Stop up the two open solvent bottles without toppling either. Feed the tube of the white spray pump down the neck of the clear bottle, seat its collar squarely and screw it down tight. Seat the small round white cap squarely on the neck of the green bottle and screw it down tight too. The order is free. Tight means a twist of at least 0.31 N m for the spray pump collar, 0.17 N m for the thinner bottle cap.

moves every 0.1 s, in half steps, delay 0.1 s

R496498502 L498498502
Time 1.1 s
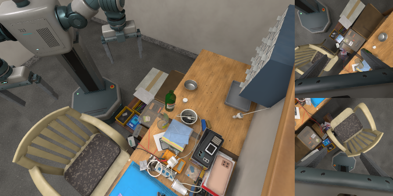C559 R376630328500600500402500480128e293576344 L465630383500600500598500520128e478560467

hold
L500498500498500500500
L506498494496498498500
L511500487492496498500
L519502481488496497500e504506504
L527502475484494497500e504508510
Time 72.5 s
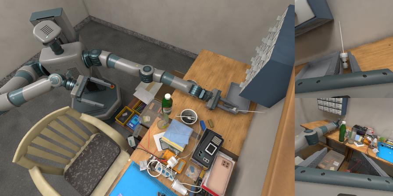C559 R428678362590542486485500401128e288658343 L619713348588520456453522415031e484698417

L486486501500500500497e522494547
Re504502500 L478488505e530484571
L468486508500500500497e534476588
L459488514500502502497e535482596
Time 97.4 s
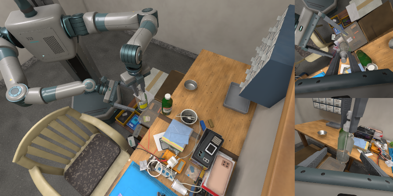C559 R470688359590542486485500401128e326651351 L473668359501600500583500556031e491616440

L444496511
L456496508
L466498506
hold
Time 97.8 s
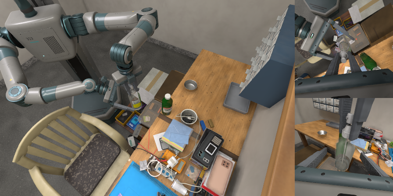C559 R470688359590542486485500401128e326651351 L465668360501600500583500556031e491616440

hold
hold
hold
R496498502500500500460
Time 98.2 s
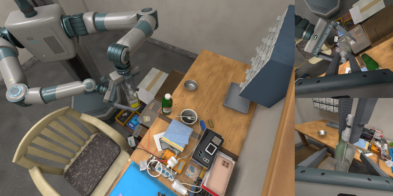C559 R470688359590542486485500401128e326651351 L464668360500600500583500556031e491616439

R496498502500500500460
R496498502500500500460
R498496502500500500460
R498496500500500500460
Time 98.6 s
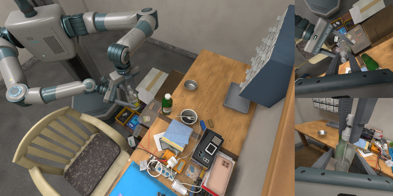C559 R469688359590542486485500401064e326651351 L464668360500600500583500556031e491616439

R498496502500500500490
R498496502500500500490
R498498502500500500490
hold
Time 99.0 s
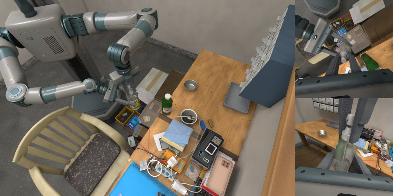C559 R469688359590542486485500401064e326651351 L464668360500600500583500556031e491616439

hold
hold
hold
L496498502500500500518
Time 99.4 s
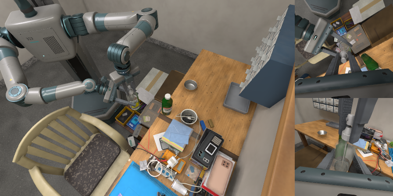C559 R470688359590542486485500401064e326651351 L464668360500600500583500556031e491616439

hold
hold
hold
L498496502500476500500
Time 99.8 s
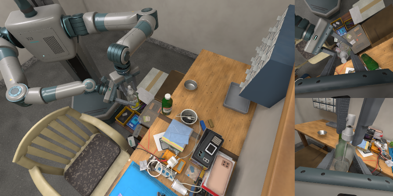C559 R470688359589542486485500401064e326650351 L464668360500600500583500556049e491616439

L498496502500432500500
L498496502500392500500e498494496
L498498502500368500500
L498498500500360500500
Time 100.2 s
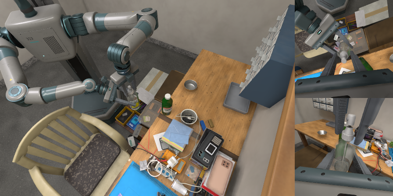C559 R470688359589542486485500401064e326650351 L464668360500600500556500583049e490615439

L496498502498358500500
L496496502498358500500e500496502
L498496502498358500500
L498496502500358500500
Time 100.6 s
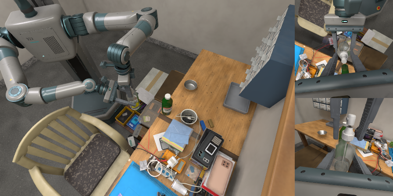C559 R470688359589542486485500401064e326650351 L464668360500600500479500598049e490614440

L498498502500358500500e498492498
L498498502500356500500
L498498502500356500500
L496496502498356500500
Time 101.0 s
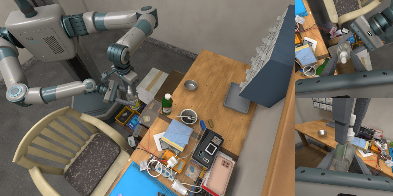C559 R470688359589542486485500401064e326651351 L464668360500600500409500543049e490613440

L496498502498358500500e498492496
L496498502500358500500
L498496502500358500500
L498496500500358500500
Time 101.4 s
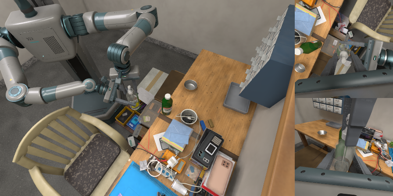C559 R470688359590542486485500401064e326650351 L464668360500600500407500464049e490612440

L498498500498358500500e498494498
L498498502498358500500
L496498502500356500500
L496496504500356500500
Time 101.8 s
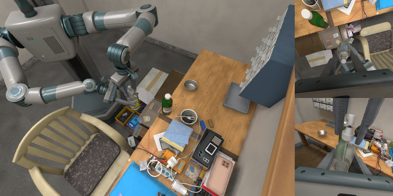C559 R470688359589542486485500401064e326651351 L464668360500600499453500412049e490612440

L498496502500356500500e498492496
L498498502500382500500
L498498502500426500500
L498498502500466500500
